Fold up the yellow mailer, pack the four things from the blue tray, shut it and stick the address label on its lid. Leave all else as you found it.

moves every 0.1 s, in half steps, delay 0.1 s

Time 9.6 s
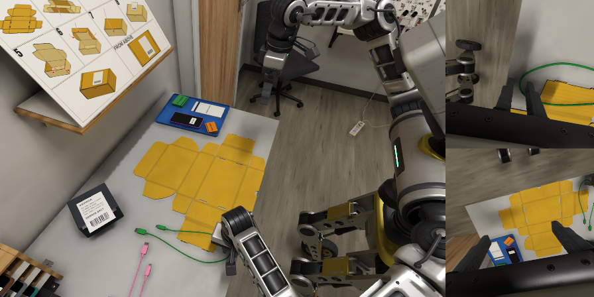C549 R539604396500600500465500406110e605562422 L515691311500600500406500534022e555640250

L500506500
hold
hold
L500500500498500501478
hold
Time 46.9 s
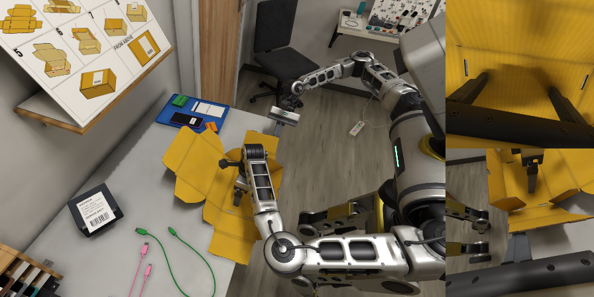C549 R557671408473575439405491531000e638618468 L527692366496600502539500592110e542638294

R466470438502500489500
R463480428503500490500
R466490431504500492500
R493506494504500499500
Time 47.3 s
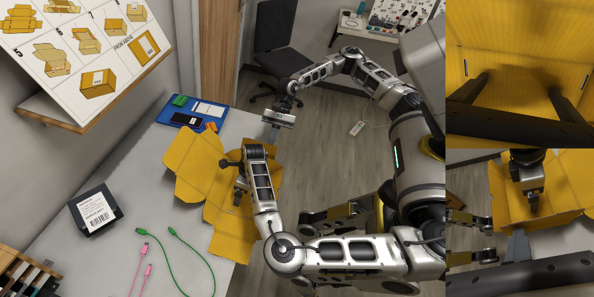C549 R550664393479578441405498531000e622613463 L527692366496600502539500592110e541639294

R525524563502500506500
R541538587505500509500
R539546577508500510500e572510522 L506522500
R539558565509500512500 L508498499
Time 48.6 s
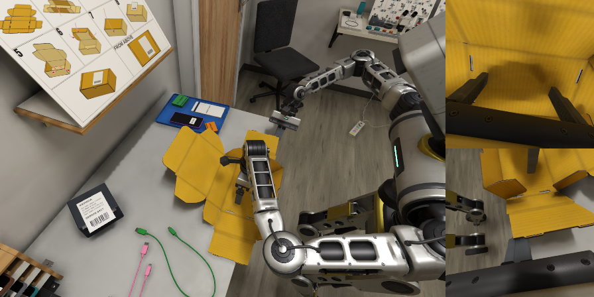C549 R560679412472580448406487531000e641617468 L528688365497600502539500592110e541637293

hold
R500500500
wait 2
R508500497500500500540 L493472470511474494460
R517500494500500500540 L484448440520446486460
R520500491500500500540 L476456430526438473460
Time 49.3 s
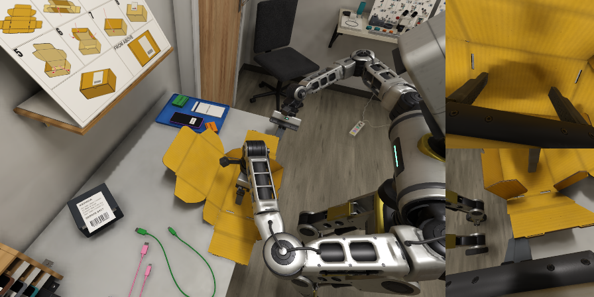C549 R561679412472580447406487530004e641617468 L528686363498600504532496595110e541636290

R520502491500500500540 L470476436529438464470
R519504493500500500540 L462486437533436456500
R517502494500498500522 L458490437536434453500
R511502496 L454492438537434450500
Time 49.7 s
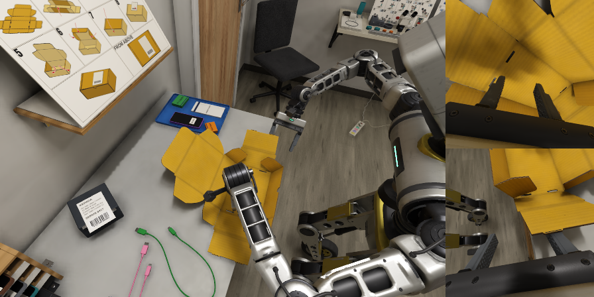C549 R566679410471580448406486531084e645617468 L521679348516594530480474594050e545638268

L452492439539436449500
L449492438537436450500
L448492440536438453500
L452500458531446457500
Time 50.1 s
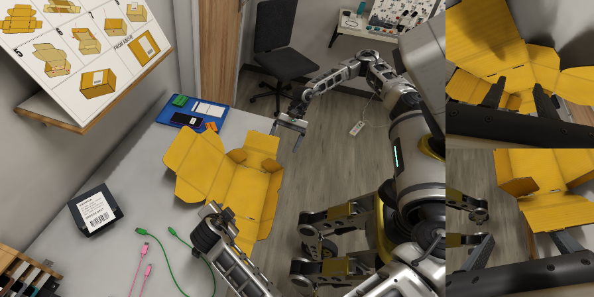C549 R567679409472580447406486530095e646617469 L510677334524572565428469561050e553642253

L455510476526458461500
L452526498523466459500
L452540514523470459500
L467534525517482472500
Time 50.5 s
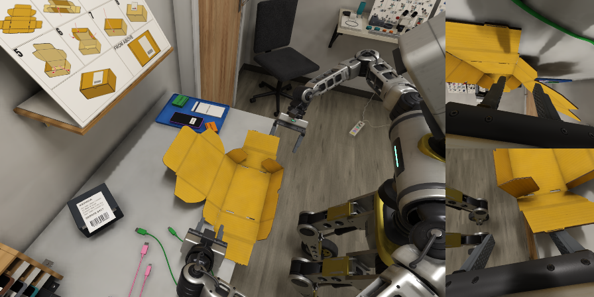C549 R567679409472580447406486530095e646617469 L500679328517549586404488526050e556647253

L488520536510496486500
L508510563506508493500
L521508586506516498500
L527504590504516500500
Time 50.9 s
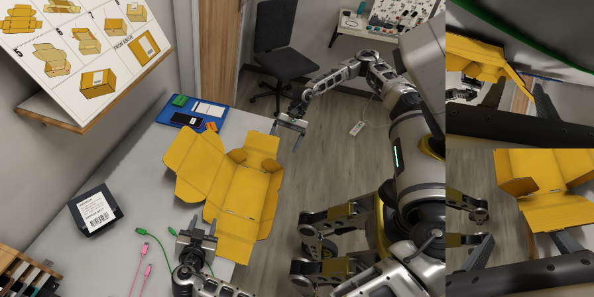C549 R567679409472580447405486530095e645617468 L496684337519537591402500521050e553651264

L526500582504514499500
L516500549502508499500
hold
hold
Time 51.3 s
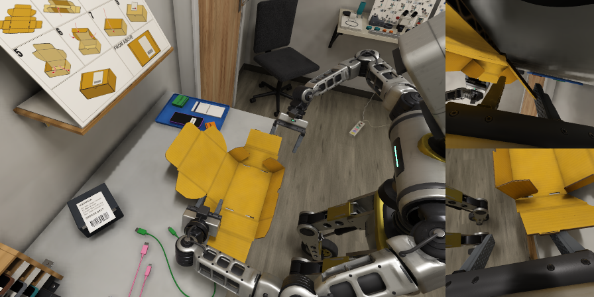C549 R567679409472580447405486530095e645617468 L501684354529534590405500530050e550653275

hold
R500500500 L511500502500504500460
L524498502500508500460
L529496502501508502460
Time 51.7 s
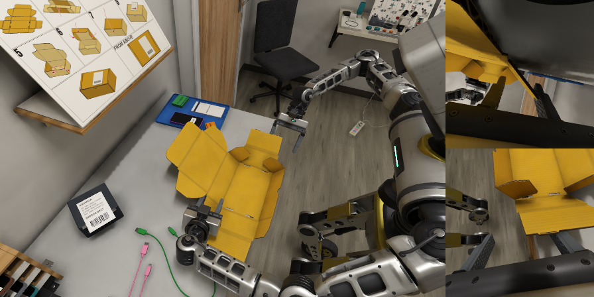C549 R567679409472580447405486530095e645617468 L502684354529534589405500531050e550653275

L526496501501506504475
L523510498501504508500
L518510498501502515500
L508514497500498513500
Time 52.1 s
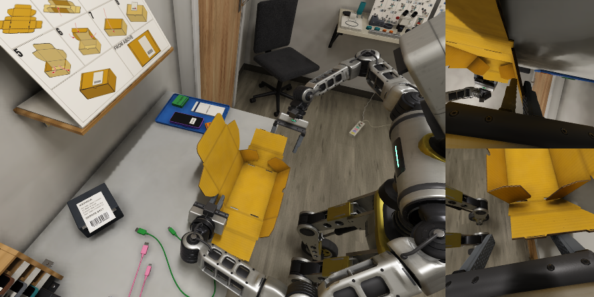C549 R567679409472580447406486530095e645617468 L508680354533532589407497536010e552654271

L499518498
hold
hold
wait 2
L499518498496500506525
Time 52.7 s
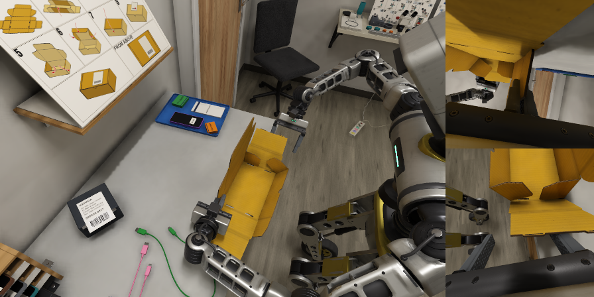C549 R567679409472580447406486530095e645617469 L509680354532532589407493535003e553654268

hold
hold
L498498501501500502500
hold
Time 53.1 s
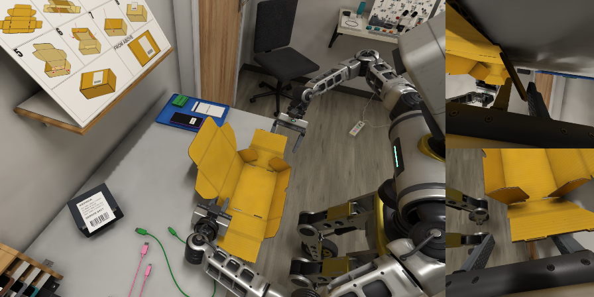C549 R567679409472580447405486530095e645617469 L509682353531534589407492536028e553655268

hold
L499500503498502494500
L491500505494506483500
L488500507489508476500
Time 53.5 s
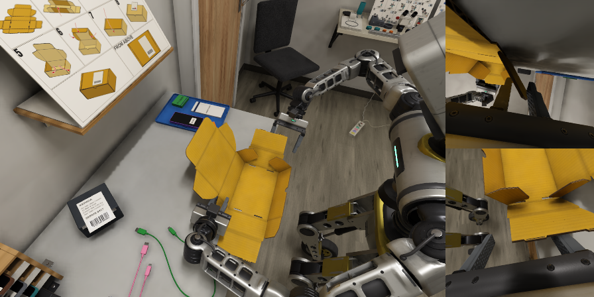C549 R567679409472580447406486530095e645617468 L508682354533534588407496537028e553654269

L491500510490508478500
L499500515492506484500
L507502525494504489500
L506502523498500494500
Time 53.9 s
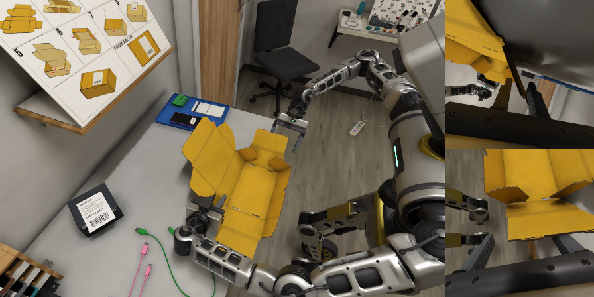C549 R567679409472580447406486530095e645617469 L507682356543534584410512541028e548651279

hold
L501500502500500500500
hold
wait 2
L500500500500500500472
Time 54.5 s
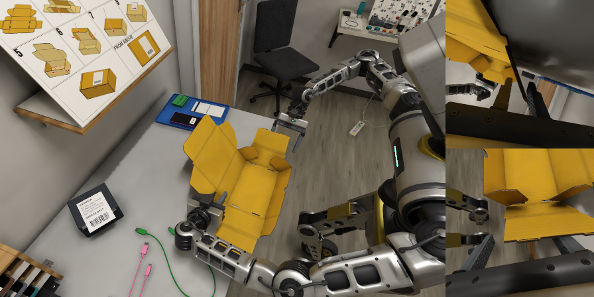C549 R567679409472580447405486530095e645617468 L508682359544534583410514541028e547651282

hold
hold
hold
L499516492500496504500
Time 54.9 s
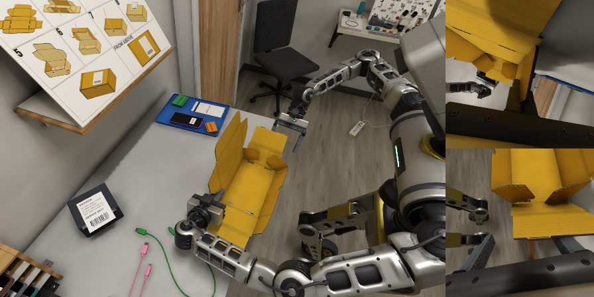C549 R567679409472580447406486530095e646617468 L508680359544533584410514542003e547650282

L502514482503490514500
L504510471505488519500
L503508463503490520500
L502508465502494518500
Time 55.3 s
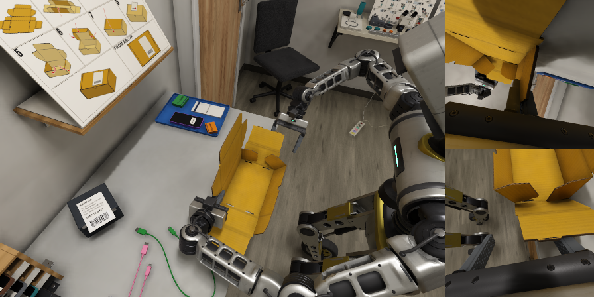C549 R567679409472580447405486530095e645617469 L508680356537533587407505537002e550653273

L502510476502496512500
L500512487500498506500
L499512492
hold
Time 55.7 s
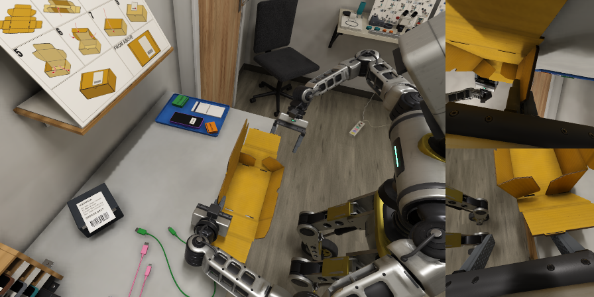C549 R567679409472580447405486530095e645617468 L509680352530533589406496534002e554654266

hold
R497476474507504506500
R492458450512510510500
R487470443519518512500
